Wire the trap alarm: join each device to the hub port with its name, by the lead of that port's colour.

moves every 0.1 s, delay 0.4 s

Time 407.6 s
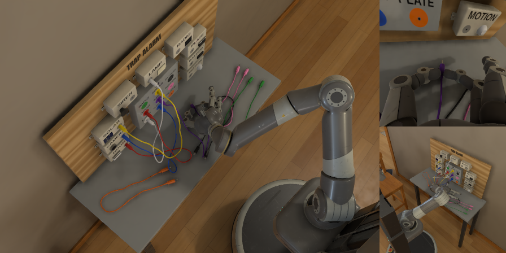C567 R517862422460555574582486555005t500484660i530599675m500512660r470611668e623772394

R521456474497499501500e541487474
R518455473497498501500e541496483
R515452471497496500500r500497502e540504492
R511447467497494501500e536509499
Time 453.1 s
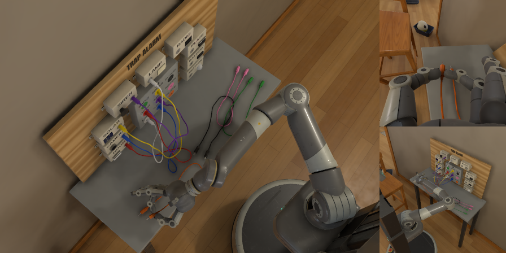C567 R480854314426557463446484583006t500484659i530597676m500513661r470598676e601812409

R521488511498529494500e503439462
R525489519498531494500e511440458
R529489528497533494500e519444458
R533491538497531494500e528457467
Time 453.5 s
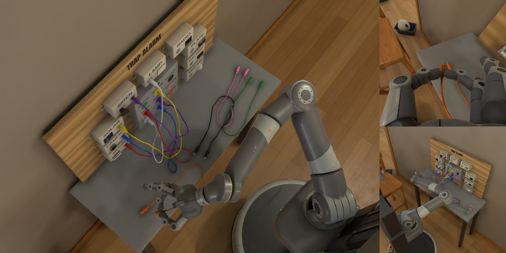C567 R486846315422562487475489596005t500484659i530595676m500513661r470596676e600793401

R536493546497527494500e536472482
R538494551496521495500e542488499
R538495554496516497500e547501513
R536497557497512498500e550512521
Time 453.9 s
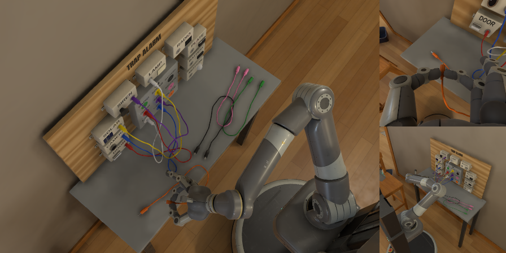C567 R497841324429568519521493598005t500484659i530594676m500513661r470595676e605768385

R535498558498509498500e552522526
R534498559499506499500
R531499561500505501500
R526501562501504503500e553539521
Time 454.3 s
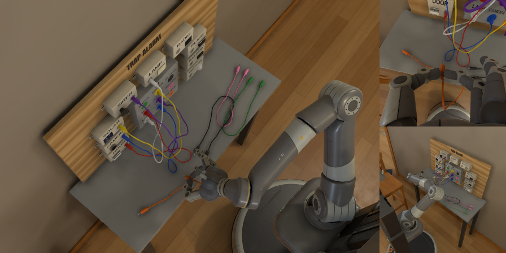C567 R513838346442573536551497586005t500484659i530594676m500513661r470595676e624762384

R519503564503503505500e546545520
R507506564505503507500e532543517
R490509560507503508500e512540518
R471512554507502508500e490536521
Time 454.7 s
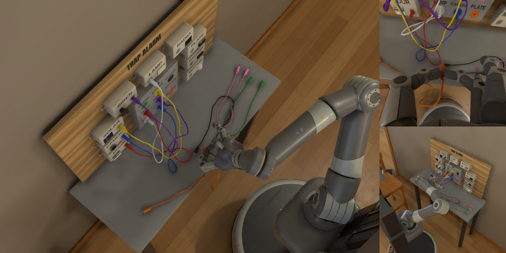C567 R527837372446574540559499581005t500484659i530594676m500513661r470595676e648774395

R457513547506501507500e470531521
R451512539505501505500e461525519
R451512534e461522516
R458509528502500502500e465518511
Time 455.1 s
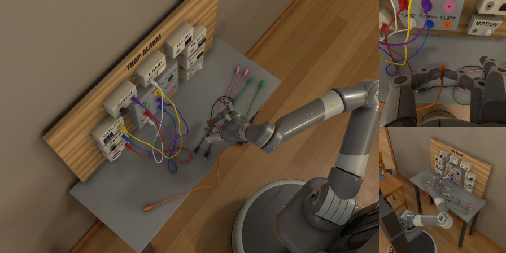C567 R530839399441566547562500578005t500484659i530594676m500513661r470595676e662794404

R468505521e474511506
R480501513e484506503
R491500505
Rt500518488i500499500m500473481r500499501
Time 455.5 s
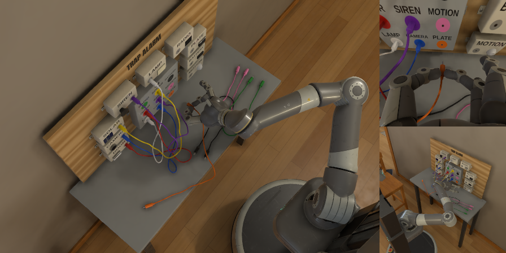C567 R510845418437559551563499578005t500484659i530594676m500513661r470595676e647806412

Rt500515490i500497502m500478485r500496502
R500499500t500511493i500494502m500483490r500493503
Ri500514493r500515492
Ri500517491
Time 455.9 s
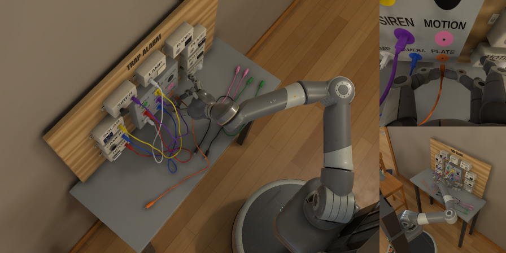C567 R500846424437558552563499578005t500484659i530594676m500513661r470595676e640809414

Ri500517491r500517491
Ri500516489r500516489
Ri500515489r500516488
Ri500512491r500513490
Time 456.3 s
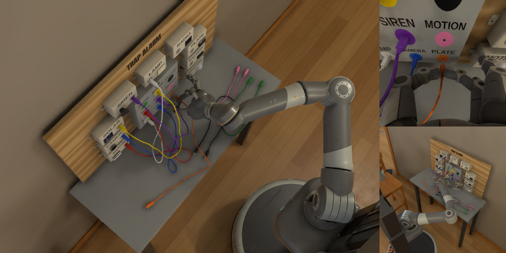C567 R500846424436557552563500578005t500484659i530593676m500513661r470594676e640809414

Ri500508494r500508494
Ri500505496r500504496
hold
hold
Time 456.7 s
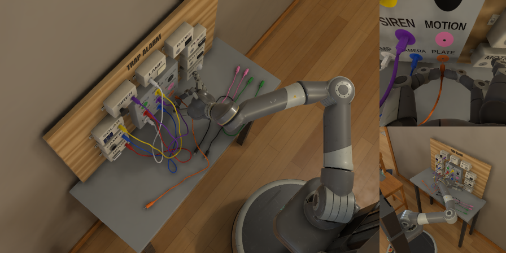C567 R500846424436557552563500578005t500484659i530616663m500513661r470617663e640809414

R499500500
R498500501501500501500
R498500502
R498499503
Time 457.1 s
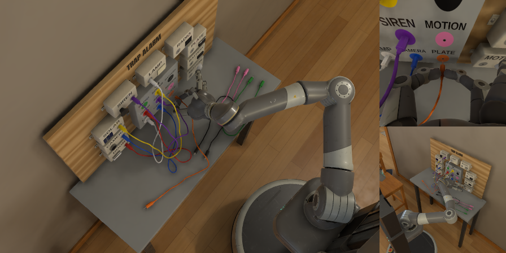C567 R500846424436557552563500578005t500484659i530625657m500513661r470623658e640809414

R497499503
R497500502
R497500502
R498500502
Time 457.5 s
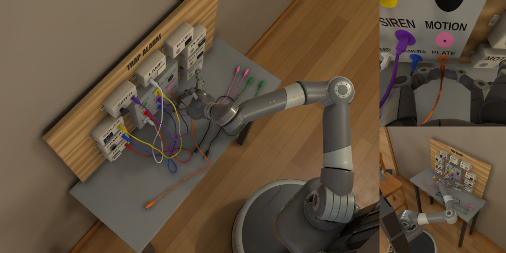C567 R500846425436556552563500578005t500484659i530625656m500513661r470621660e639809414

R499500501
hold
hold
hold
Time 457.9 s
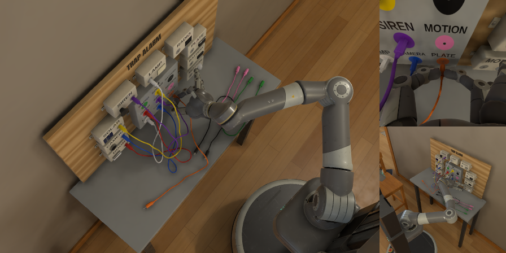C567 R498846426436556552563499578005t500484659i530625656m500513661r470621660e638809414

hold
R498500502
R497500502
R496500503
R496500504
R496500503
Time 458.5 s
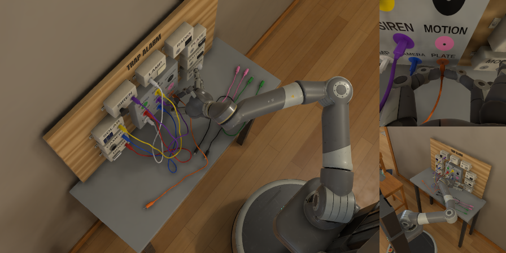C567 R498846426436556552563499578005t500484659i530625656m500513661r470621660e638809414

hold
hold
hold
hold
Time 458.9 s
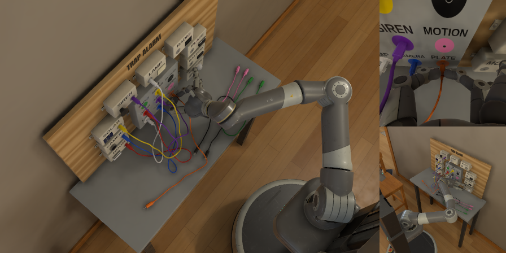C567 R497846427436556552563499578006t500484659i530625656m500513661r470621660e637809414

R499500501t500493499i500500501m500508499r500505496
R500501500t500491499m500511499
Rt500490499m500512499
R501500499t500495500m500505500r500501499e501503501
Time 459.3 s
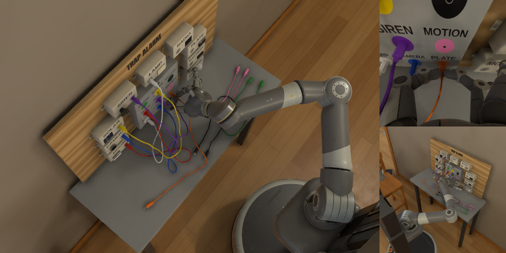C567 R497846427436556552563499578006t500484659i530625656m500513661r470621660e637809414

Rt500499501m500500501e501503501
R502500499t500501501
R503500497
R505501496501500501500t500501500m500499500
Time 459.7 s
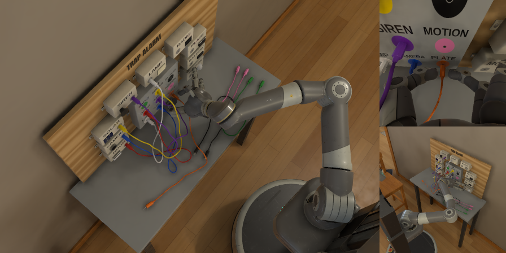C567 R497846427436556552563499578023t500476657i530624657m500523659r470625657e637809414

R506503495503500504500
R507506495506500507500
R505508496508500509500e511526505
R503508497508500510500e508530505
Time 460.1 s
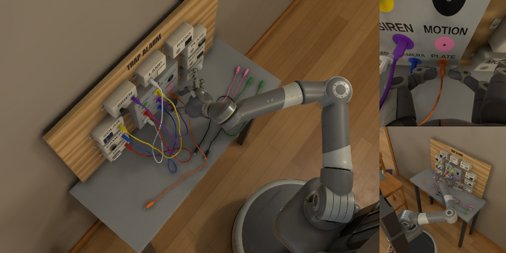C567 R498846426436556552563499578022t500476658i530624658m500522660r470625657e638810414

Re504520503
R500501500501500502500
hold
R500500500
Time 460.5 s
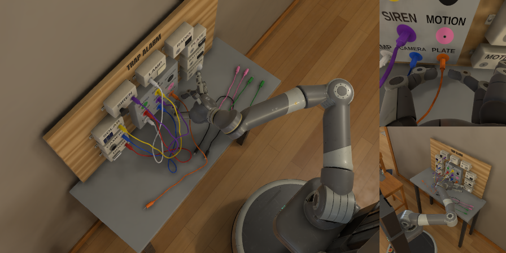C567 R500848424430544557563499578022t500476658i530624658m500521660r470625657e642816416

hold
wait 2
R500501499t500505500m500495500
R500501499501500501500
Rm500495500
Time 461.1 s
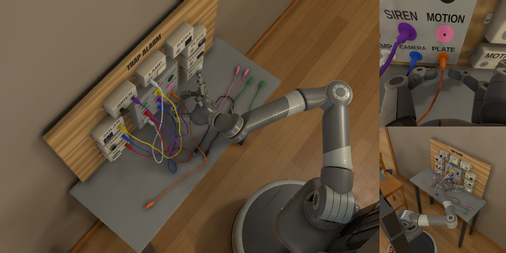C567 R501849424429540558563500578022t500476658i530624658m500521660r470625657e643821416

Rt500504500m500495500
Rm500495500
Rt500504500m500495500
Rt500504500m500495500
R500500500t500504500m500495500
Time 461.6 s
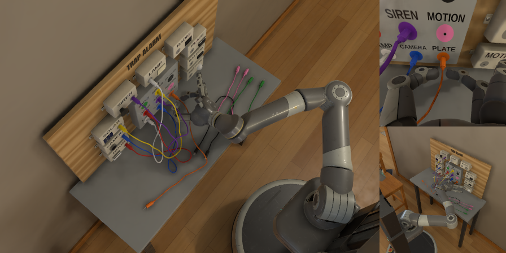C567 R501849424428539558563500578012t500481658i530624658m500516660r470625657e643822416

R498500502t500505500m500495500
R496500503t500505499m500498499
R494500505t500500499
R493499507t500505496i500499501m500489494r500497502
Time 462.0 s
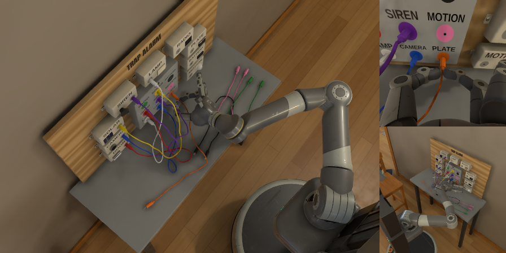C567 R501849424428538558563500578003t500485659i530624658m500510660r470625657e643822416

R492499508t500510494i500496504m500480489r500494505
R491500509t500514492i500492507m500475485r500493506
R491501508i500491507r500492506
R491500508i500492506r500492506
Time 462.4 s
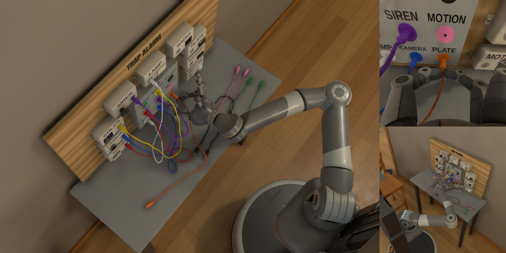C567 R499849425428539558563500578001t500487658i530624658m500511660r470625657e643822416

R490500509i500492506r500492506
Ri500492505r500492505
R491500508r500492505
R493500506r500492505
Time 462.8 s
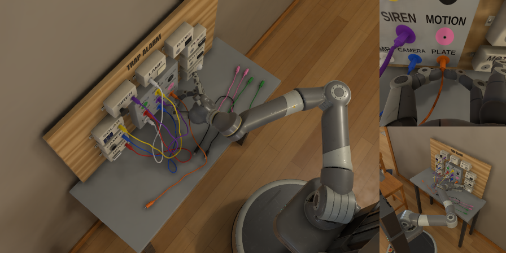C567 R498849426428538558563500578001t500486657i530615665m500511660r470616664e642821416

R496500504i500495503r500492505
R499500501i500493504r500493504
Re498501500
hold
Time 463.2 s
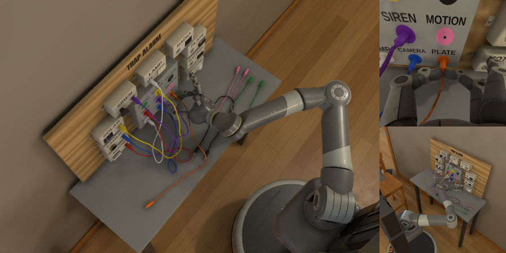C567 R498849426428538558563500578001t500487657i530606671m500511660r470606671e642821416

hold
hold
R499500501t500512493i500501499m500478486r500501499
R500500500t500504496i500511493m500490492r500512493
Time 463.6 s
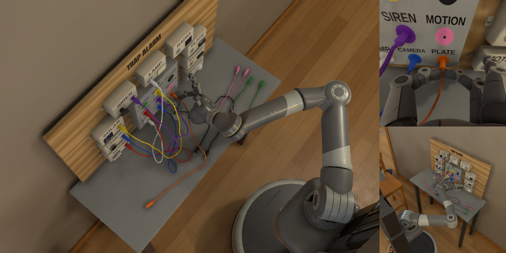C567 R499849426428538558563500578001t500486658i530600674m500510660r470599675e642821417

Rt500495500i500520487m500504498r500521487
R500500499t500492501i500522485m500510500r500522485
Rt500491501i500515488m500511501r500512490
R503500498t500494501r500506494
R510498493t500498500i500503497m500502500r500504496
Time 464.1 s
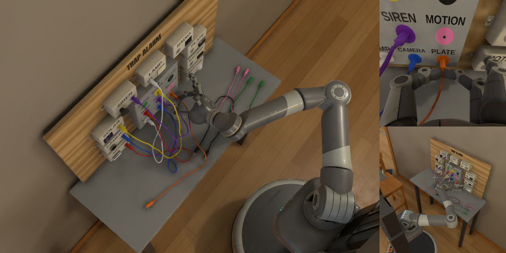C567 R499849426428538558563500578001t500486657i530605671m500510660r470605671e642821416

R518496487e514496498
R528493481498500498500e522491496
R535492479497500495500e526480492
R536490483494501490500e524464488
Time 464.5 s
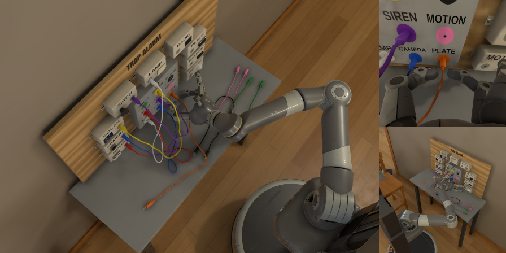C567 R500849425428539558563500578019t500478658i530623658m500520660r470622659e642821416

R533490488490502485500e519454484
R533493490487502481500e515452481
R534497490485502480500e512455480
R535500489484502479500e507460481
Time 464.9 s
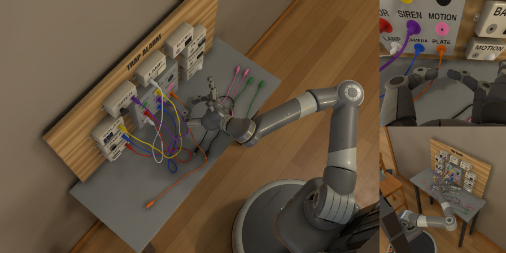C567 R513846417430544557563499578019t500478658i530625657m500520660r470624657e651816414

R535508489483503477500e500467484
R532516490481504477500e492473488
R524524492482504479500e484481494
R515527493484503482500e478490500
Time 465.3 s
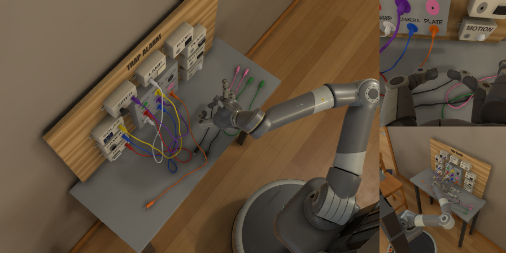C567 R528844412447570548565496576019t500478658i530625657m500520660r470624657e659798407

R507526496488502487500
R502519499492502492500
R501510499496501496500
R500503499
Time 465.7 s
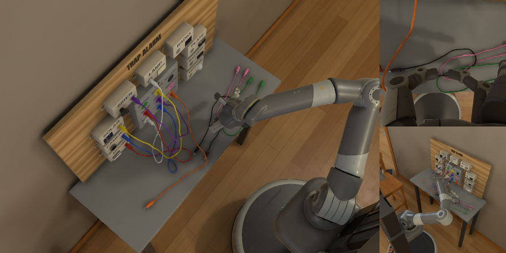C567 R542853408475592529567495574019t500478658i530625657m500520660r470624657e658787402

hold
hold
hold
R499506502
